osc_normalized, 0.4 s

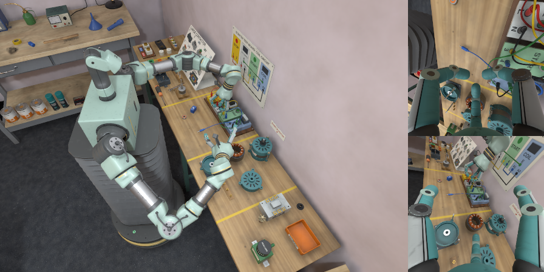R 503 -86 302, 15 93 -34, 97 -20 -11, 142, tips 0 -82 147, 71 41 147, -71 41 147. L 520 250 167, -32 -9 -94, 47 85 -24, 25, tips 0 20 133, 18 -11 133, -18 -10 133. Base. Camera 370 -792 1220, 4 62 -78, 100 -7 0

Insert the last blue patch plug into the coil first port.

[0.000, 0.000, 0.000, 0.000, 0.000, 0.000, -1.00, 0.000, 0.000, 0.000, 0.000, 0.000, 0.000, 0.000, 0.000, 0.000, -0.292, -0.103, -0.499, 0.074, 0.251, 0.186, 0.65, 0.000, 0.000, 0.000, 0.000, 0.000, 0.000, 0.000, 0.000, 0.000, 0.000, 0.000, 0.000]
